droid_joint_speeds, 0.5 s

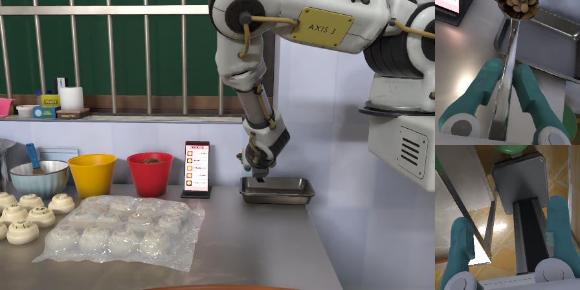R joints -34 18 -5 107 2 55 29, 401 21 319, 0 0 -100, 0 -100 0, 72. L joints 112 73 42 134 -43 -30 129, 349 399 138, 85 12 -52, 13 -99 -1, 10. Torso joints 769. Camera -552 437 388, 97 6 -22, 6 -100 0

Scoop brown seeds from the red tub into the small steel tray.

[0.00, 0.00, 0.00, 0.00, 0.00, 0.00, 0.00, 0.00, -0.52, 0.14, -0.15, -0.07, 0.34, -0.15, -0.26, 0.89, 0.000]
